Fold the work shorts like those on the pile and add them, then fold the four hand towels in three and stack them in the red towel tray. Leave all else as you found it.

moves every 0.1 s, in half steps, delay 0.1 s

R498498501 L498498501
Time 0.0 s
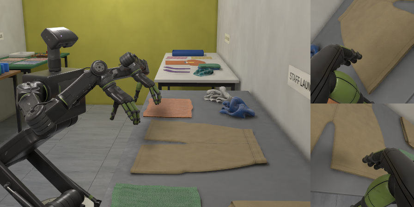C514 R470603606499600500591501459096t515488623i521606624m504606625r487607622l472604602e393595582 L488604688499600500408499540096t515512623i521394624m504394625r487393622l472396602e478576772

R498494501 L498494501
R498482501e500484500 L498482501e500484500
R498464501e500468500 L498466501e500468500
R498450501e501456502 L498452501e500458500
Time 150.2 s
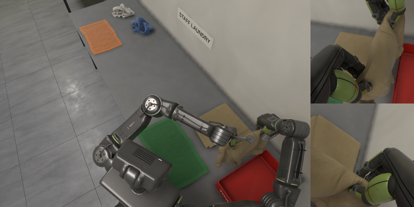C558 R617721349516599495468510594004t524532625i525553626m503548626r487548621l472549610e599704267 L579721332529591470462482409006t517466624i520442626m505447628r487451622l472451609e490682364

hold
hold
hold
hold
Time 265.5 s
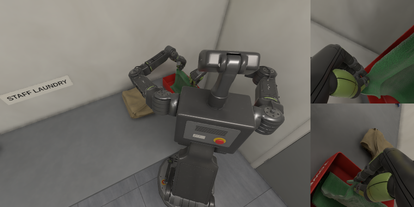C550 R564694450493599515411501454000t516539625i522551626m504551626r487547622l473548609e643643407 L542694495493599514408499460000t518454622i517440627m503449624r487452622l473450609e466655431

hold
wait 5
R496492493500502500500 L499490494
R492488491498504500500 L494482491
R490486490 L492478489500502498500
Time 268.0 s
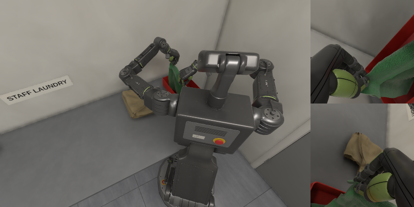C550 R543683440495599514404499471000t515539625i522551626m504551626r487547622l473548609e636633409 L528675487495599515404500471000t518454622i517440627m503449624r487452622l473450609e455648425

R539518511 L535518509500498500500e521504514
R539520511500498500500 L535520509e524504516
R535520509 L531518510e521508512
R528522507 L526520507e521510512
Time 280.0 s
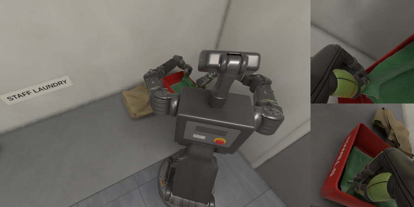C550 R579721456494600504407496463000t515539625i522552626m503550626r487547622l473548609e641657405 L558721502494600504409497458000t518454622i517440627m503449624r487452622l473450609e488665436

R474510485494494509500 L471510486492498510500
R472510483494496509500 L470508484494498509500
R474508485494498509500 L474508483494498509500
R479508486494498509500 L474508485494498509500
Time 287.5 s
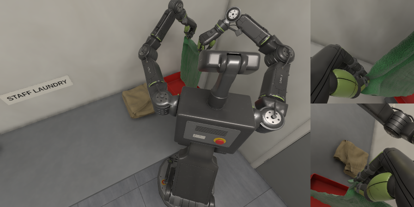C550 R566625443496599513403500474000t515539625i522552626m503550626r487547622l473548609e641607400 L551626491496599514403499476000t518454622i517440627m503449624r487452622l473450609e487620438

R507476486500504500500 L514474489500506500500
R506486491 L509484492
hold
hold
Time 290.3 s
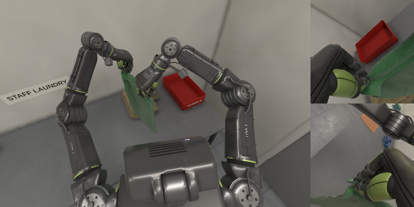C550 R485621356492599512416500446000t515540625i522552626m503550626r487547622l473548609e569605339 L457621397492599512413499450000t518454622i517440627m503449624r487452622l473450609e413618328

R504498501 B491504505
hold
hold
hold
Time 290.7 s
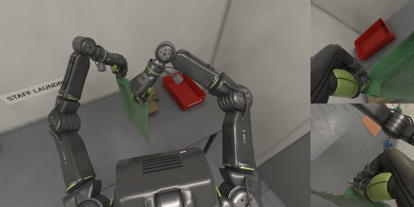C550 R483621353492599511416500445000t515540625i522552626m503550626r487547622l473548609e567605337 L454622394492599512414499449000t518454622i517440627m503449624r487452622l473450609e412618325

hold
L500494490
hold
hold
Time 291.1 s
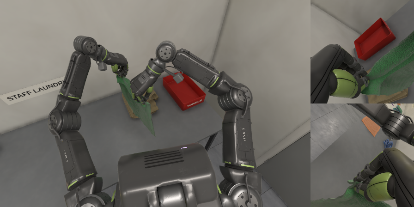C550 R483621352492599511416500445000t515540625i522552626m503550626r487547622l473548609e567605337 L454621394492599512414499449000t518454622i517440627m503449624r487452622l473450609e411618324

hold
hold
hold
hold
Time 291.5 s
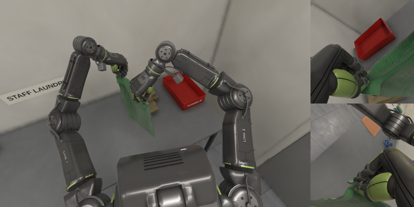C550 R483621353492599511416500445000t515540625i522552626m503550626r487547622l473548609e567605337 L454622394492599512414499449000t518454622i517440627m503449624r487452622l473450609e411618325

hold
hold
R505498497 L505498497
R510498498 L510498498
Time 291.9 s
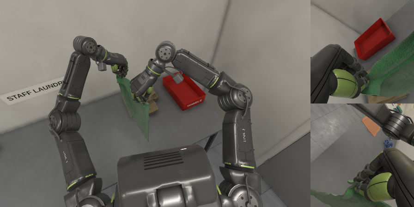C550 R483621352492599511416500445000t515540625i522552626m503550626r487547622l473548609e567605337 L454621394492599512414499449000t518454622i517440627m503449624r487452622l473450609e411618325

R514498497500502500500 L516498497500502500500
R520498496 L522498498500504500500
R527500494500502500500 L530498498500506500500
R538500494500504500500 L541500500500506500500
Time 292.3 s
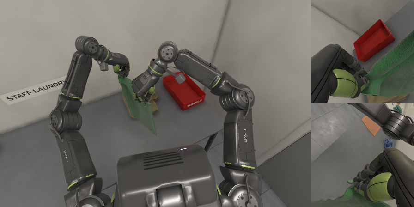C550 R486621352492599512416500446000t515540625i522552626m503550626r487547622l473548609e571606337 L458622394492599512413499450000t518454622i517440627m503449624r487452622l473450609e413617326

R546504495500506500500 L553502500500508502500
R555506497500506500500 L560506502500508502500
R559510498500506500500e556512487 L568510505500510500500
R561514498500508500500 L573514506500514500500
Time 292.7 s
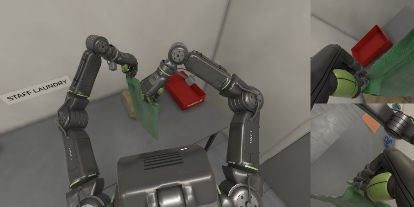C550 R496623352493599512413500450000t515540625i522552626m503550626r487547622l473548609e582608335 L469623395492599512410498456000t518454622i517440627m503449624r487452622l473450609e421617329

R559518500500510500500 L573518508500516500500
R556522505500510500500 L570520513500516502500
R550526506500508500500 L564526514501520504500
R544532505502508502500 L560532513503526504500
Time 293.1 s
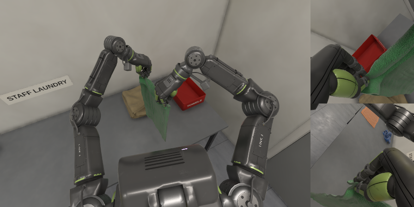C550 R509628353493599513410499456000t515540625i522552626m503550626r487547622l473548609e593613332 L485627398493599512405497467000t518454622i516440627m503449624r487452622l473450609e434618333

R538536505504510501500 L551538512503526504500
R532538506502508500500e539520482 L543538512503524504500
R521532504502506500500 L533532510502520502500
R515528503502506500500 L524528505502516502500
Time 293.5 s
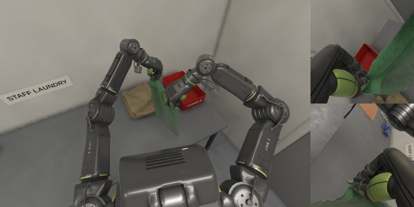C550 R516635355493599515408499461000t515540625i522552626m503550626r487547622l473548609e600617329 L495635401493599514401495484000t518454622i516440627m503449624r487452622l473450609e443619334

R511522502 L515522503502512502500
R506514501500502500500 L511516502500508502500e526492497
R502508498 L506510501500504500500e518488498
R502504498500502500500 L502502498502502500500
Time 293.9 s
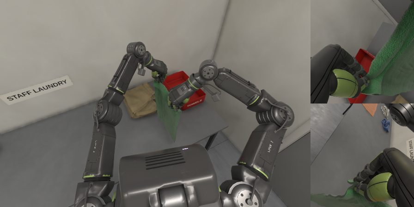C550 R520641356494599515407499464000t515540625i522552626m503550626r487547622l473548609e604620327 L500641403493599516400494494000t518454622i516440627m503450624r487452622l473450609e449618334

R500502498 L499500496502502500500
hold
hold
hold
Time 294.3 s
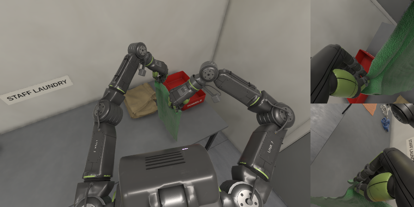C550 R520641356494599515406499465000t515540625i522552626m503550626r487547622l473548609e605620327 L501641403493598516400494495000t518454622i516440627m503450624r487452622l473450609e449619334

hold
hold
R495496495 L495498493
R493496495 L493498493
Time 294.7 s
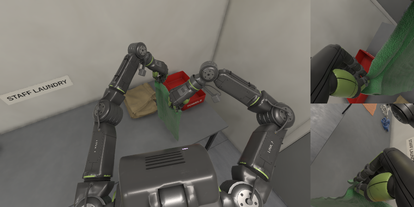C550 R520641356494599515406499465000t515540625i522552626m503550626r487547622l473548609e605620327 L501641403493598516400494495000t518454622i516440627m503450624r487452622l473450609e449619334

hold
L495498495
hold
hold
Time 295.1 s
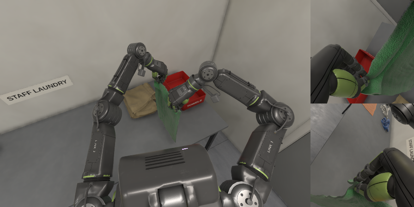C550 R519641356494599515406499465000t515540625i522552626m503550626r487547622l473548609e604620327 L500641402493598516400494495000t518454622i516440627m503450624r487452622l473450609e448619335

hold
hold
hold
R468498482502500502500 L466498482
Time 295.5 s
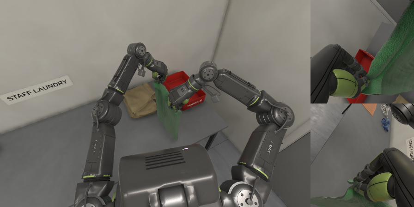C550 R519641356494599515406499465000t515540625i522552626m503550626r487547622l473548609e604620327 L500641402493598516400494495000t518454622i516440627m503450624r487452622l473450609e448619335

R438504467 L436502468
R430532465 L428532466498498498500
R439560471e481514516 L437562470498496498500e413556491
R454562476498500500500 L450566473498492498500
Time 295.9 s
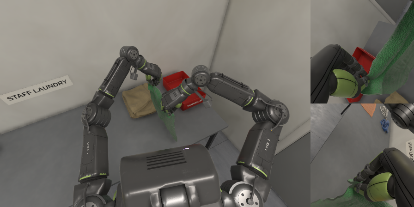C550 R508646351493598517406500465000t515540625i522552626m503550626r487547622l473548609e599621331 L489646397493598516400494494000t518454622i516440627m503450624r487452622l473450609e428628334

R463550479496498499500 L458552474495488497500
R465540480496496499500 L460540475495486495500
R464540481496496499500 L457540478495486497500
R462540481496498499500 L455540478495488497500
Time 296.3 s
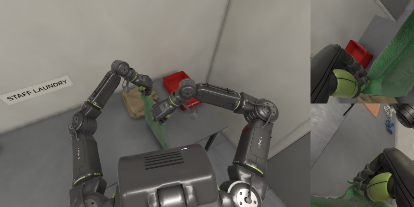C550 R499657347494599514407499463000t515540625i522552626m503550626r487547622l473548609e593624335 L479657392494599513401496485000t518454622i516440627m503450624r487452622l473450609e414637329

R462540481496498499500 L457540478495488497500
R461542479496498499500 L457542478495490497500
R461542479498498498500e466506515 L459542478498492498500
R461542479498500498500e464508515 L459542478498494498500
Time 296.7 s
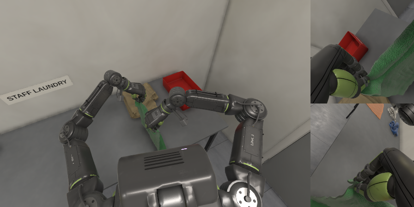C550 R490667343495599510408499461000t515540625i522552626m503550626r487547622l473548609e586626338 L469667388496599509403498477000t518454622i516440627m503449624r487452622l473450609e404645323

R461540479498500498500e464514515 L459540478498494498500
R461542479 L459540480498492498500
R461542479498500500500 L459544480496492499500
R459540480496500499500 L459542480498494498500e467516468
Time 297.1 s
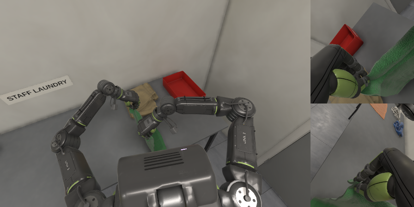C550 R481677338496600509408500461000t515540625i522552626m503550626r487547622l473548609e578630342 L460677383496600508404499472000t518454622i516440627m503449624r487452622l473450609e396650316

R461540479 L461542479498494498500
R461542479498500500500 L461542479498492498500
R461542479498500500500 L461542479498492498500
R461544479498498498500 L461542479498494498500
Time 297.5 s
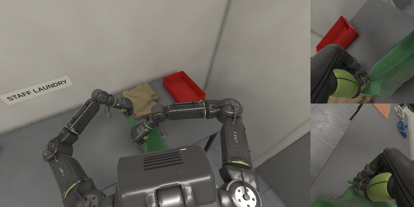C550 R472686334497600506408500461000t515540625i522552626m503550626r487547622l473548609e569634344 L451687379497600505406499467000t518454622i516440627m503449624r487452622l473450609e389654308

R463542479496498499500e452518506 L463542479496494499500
R464542481496500501500e458520504 L464542481496494499500
R464542481496500503500 L462544481496494501500
R464544481497500505500 L464542481497494505500
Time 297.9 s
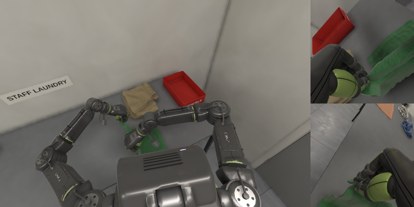C550 R465695331498600504408500460000t515540625i522552626m503550626r487547622l473548609e561637345 L443695375498600503407499463000t518454622i516440627m503449624r487452622l473450609e385657302

R464544481497500507500 L465544478495494507500
R465544480495500507500 L464544481495496507500
R465544480495500507500 L464544481495496507500
R464544481496500509500 L465544480495496507500
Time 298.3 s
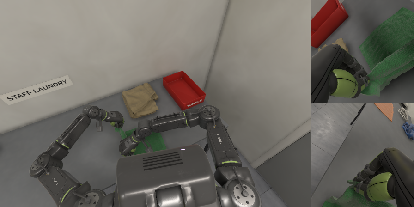C550 R455707326494600500409494460000t515540625i522552626m503550626r487547622l473548609e552648344 L433707371494600499409494459000t518454622i516440627m503449624r487452622l473450609e382659295

R464544481496500509500 L465544480495496507500
R466544482495500507500 L464544483497496507500
R466544482495500507500 L464546481496496509500
R466544482495500507500e471558479 L465544480496494509500
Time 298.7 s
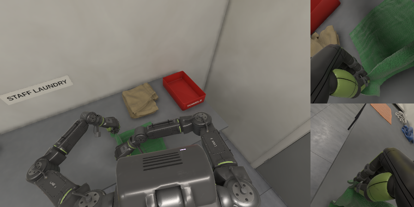C550 R446717322489599496409488460000t515540625i522552626m503550626r487547622l473548609e546658341 L425717367489599496411488457000t518454622i516440627m503449624r487452622l473450609e380661291

R464546481496500509500e474574471 L465544480495494507500
R461546479496502509500e474586460 L463546479495498507500
R462548481496502509500e473584455 L461548479496500509500
R466546482496500509500e473566458 L465548480496500509500
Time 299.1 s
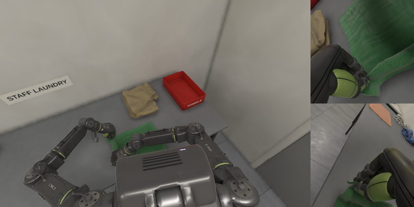C550 R437728318483598492410481461000t515540625i522552626m503550626r487547622l473548609e540675333 L416728362483598491413481455000t518454622i516440627m503449624r487452622l473450609e379662288

R473544485497500507500e475544466 L473542485497500507500
R488536492503500495500e475522476 L489534494503500495500
R504526499509500484500e477506486 L504526501509500484500
R506512501 L506514501
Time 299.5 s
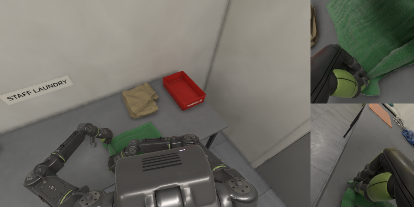C550 R433736316482598491410480461000t515540625i522552626m503550626r487547622l473548609e536681329 L411736360482598491413480455000t518454622i516440627m503449624r487452622l473450609e379664287

R504502499503500495500 L504502499503500495500
hold
hold
hold
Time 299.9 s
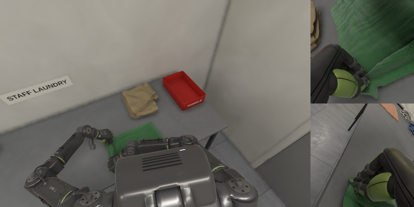C550 R433738316488599495409486460000t515540625i522552626m503550626r487547622l473548609e535681328 L412738360488599494412486455000t518454622i516440627m503449624r487452622l473450609e379665285

hold
R504498499
R506498499 L504496501
L506496501
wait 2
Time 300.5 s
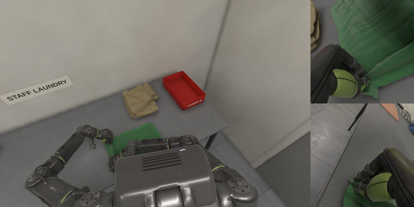C550 R434738316487599495409486460000t515540625i522552626m503550626r487547622l473548609e535681328 L413738361488599494412486455000t518454622i516440627m503449624r487452622l473450609e379665286

L502498498
Rt503527487i497484493m502495496r500504501l498504501 Lt500483491i503519492m501502498r500496500l499496501
Rt501505497i499502499m501509499r499517502l497513501 Lt498503499i504504497m501489501r499483502l497486502
Rt500483500i499520500m500518500r499526500l498526501 Lt497524503i504488499m501483501r500475500l498478501
Rt499476500i496523500m501521500r500524499l500523500 Lt496529503i503486499m500477501r500480500l501478500
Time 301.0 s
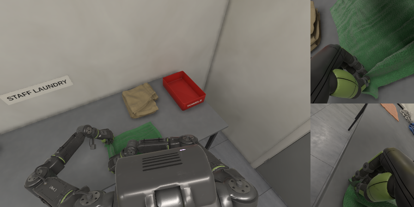C550 R434738316488599495409486460000t515541624i525554626m503555625r487557623l471556610e535681328 L413738361488599494412486455000t519455621i519439626m504445624r487442623l471442610e379665286

Rt501473500i498518499m501516499 Lt497528502i502483500m500482501r501491498l502485499
Rt500487500i498511499m501511499l502507498 Lt499512500i501492500r500493499l501491499
Rt500497500i499504500m500505500l502504499 Li500498500m500496500l501496499
Ri499502500l501503499 Lt500499500r500496500
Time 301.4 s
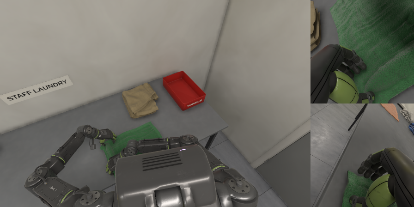C550 R434738316487599495409486460045t515516624i521576625m504576625r487576622l472577609e535681328 L413738361488599494412486455045t515484624i522423625m504423625r487425622l472422609e379665286

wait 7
L502496498
R502496498 L502494498
R502494498
L502494500
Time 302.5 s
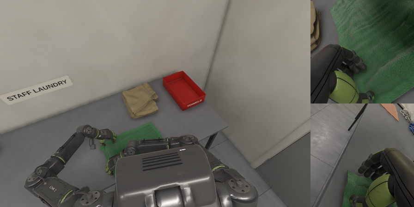C550 R434738316488599495409486460044t515517624i521576625m504576625r487576622l472579609e535681328 L413738361488599494412486455044t515483624i521424625m504423625r487424622l473422609e379665286

R502494500 L502492500
R504492499 L502492500
R504490497 L502490498
R502484498502500498500 L504484497502498498500
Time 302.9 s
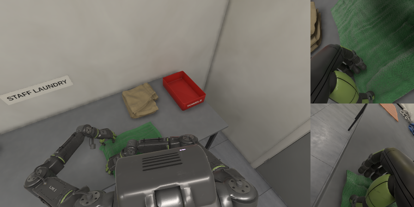C550 R434737316488599495409486460044t515517624i521576625m504576625r487576622l472579609e535680329 L413737361488599494412486455044t515483624i521424625m504423625r487424622l473422609e379665286

R502478500503500493500 L504476499505498493500
R506472499506500489500e485480509 L506472499507500486500
R510468500507500482500e485482505 L508468500510500480500
R519474504505500487500e495490505 L517476505509500484500
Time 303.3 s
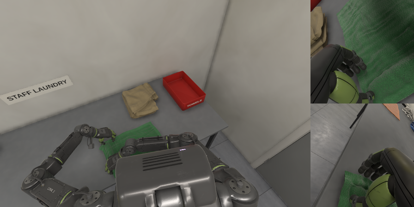C550 R435732317494600498409494460044t515517624i521576625m504576625r487576622l472579609e533677331 L414732361495600498412495454044t515483624i521424625m504423625r487424622l473422609e377663282

R529488511503500493500 L527488513505500493500
R542498518 L541496522e514508528
R553498522 L551498529e517508535
R555500522 L551500531500500500500
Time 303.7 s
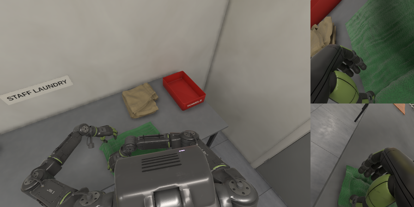C550 R442730320499600499408499460044t515517624i521576625m504576625r487576622l472579609e540676333 L420730365501600501412501453044t515483624i521424625m504423625r487424622l473422609e379665287

R553500520 L548500527
R544498516 L539498523
R535498511502500500500 L532498518
R522500506 L520498510
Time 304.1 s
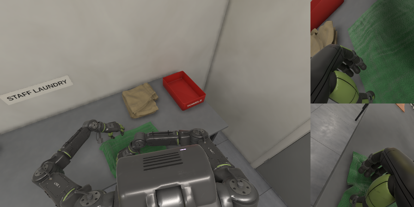C550 R451730324499600499408499460044t515517624i521576625m504576625r487576622l472579609e548676334 L429731371501600501411501454044t515483624i521424625m504423625r487424622l473422609e383667292

hold
R502498498
hold
hold
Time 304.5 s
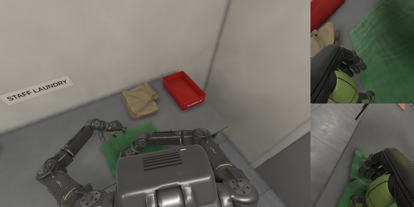C550 R454731325499600500408499460044t515517624i521576625m504576625r487576622l472579609e550676335 L431731372501600501411501453044t515483624i521424625m504423625r487424622l473422609e384668294

R498500500 L498500498
R495504503 L491502498500498500500
R489510504500498498500 L483508495
R485514505500496498500 L478516494500496500500
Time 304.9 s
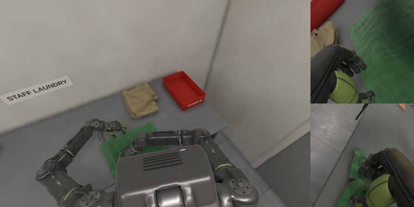C550 R453732326499600500408499460044t515517624i521576625m504576625r487576622l472579609e548677334 L430731372501600501412501453044t515483624i521424625m504423625r487424622l473422609e384668293

R485520505500496500500 L481522496
R489524504500496500500 L485526497500498500500
R495522503 L493522497
R498518498 L500516498
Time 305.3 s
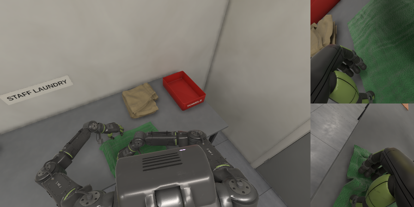C550 R449737327500600499410500457044t515517624i521576625m504576625r487576622l472579609e544679332 L425737372501600501413502451044t515483624i521424625m504423625r487424622l473422609e384670292

R502510498 L502508498
L502502498
hold
hold
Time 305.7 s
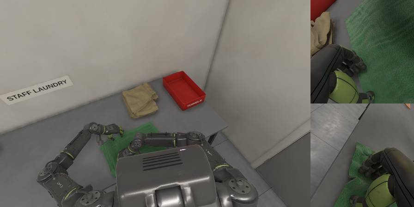C550 R449739327500600499410500457044t515517624i521576625m504576625r487576622l472579609e543679332 L425739371501600501413502451044t515483624i521424625m504423625r487424622l473422609e384671292

hold
R502500500 L502498498
R502502500 L502500498
R502504498 L502504498
R502504498 L502504500
R502504498 L502504500
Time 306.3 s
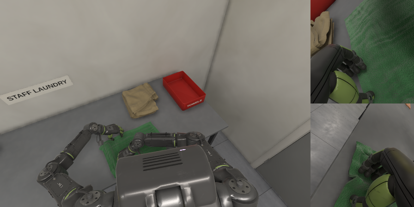C550 R449739327500600500410500457044t515517624i521576625m504576625r487576622l472579609e543680332 L425740371501600501413502451044t515483624i521424625m504423625r487424622l473422609e385671292

R502504498 L502504498
R502506498 L504504497
L502504498
Rt500501500 L502504498m500501500
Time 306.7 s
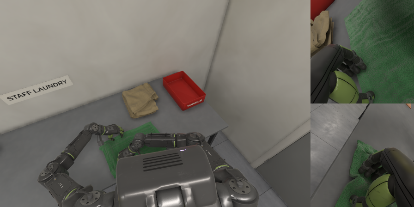C550 R449740327500600500410500457044t515517624i521576625m504576625r487576622l472579609e543680331 L425740372501600501413502451044t515483624i521424625m504423625r487424622l473422609e385671292

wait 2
Rt500506500i500495500m500495500r500494500l500494500 Lt500495500i500505500m500505500r500505500l500505500
hold
Rm500495500r500494500 L504504497500500502500i500505500r500505500l500505500
Rt500505500i500495500m500495500r500494500l500495500 Lt500496500i500505500m500504500r500505500l500505500
